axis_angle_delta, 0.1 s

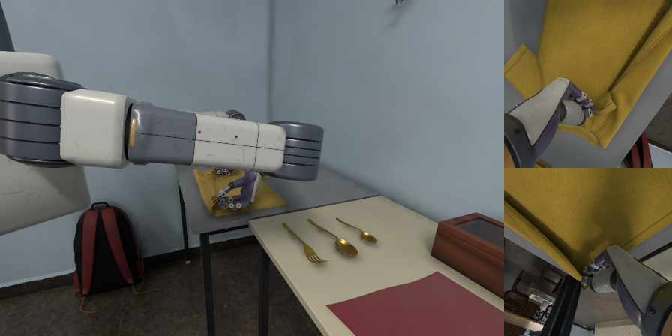R 448 -100 823, -85 48 -21, 18 -10 -98, 0, tips 14 41 125, 22 52 126, 3 51 125, -13 48 122, -28 50 109. L 642 125 811, -36 65 -67, -32 58 74, 0, tips 13 -42 123, 21 -49 125, 4 -54 127, -13 -49 122, -27 -50 109. Camera -11 -629 1142, 72 62 -31, 65 -76 0

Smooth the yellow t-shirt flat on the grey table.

right position: 0.0 0.0 0.2; gripper: 1.5; thumb: 0.1 -1.4 0.0; index: -0.1 1.0 -0.1; middle: 0.1 1.6 0.1; ring: -0.1 2.1 0.2; little: 0.0 1.8 0.0
left position: 0.0 0.0 0.2; gripper: 1.6; thumb: 0.2 1.6 0.1; index: 0.0 -1.6 0.1; middle: 0.0 -1.3 -0.2; ring: -0.1 -2.2 0.2; little: -0.1 -1.8 0.0
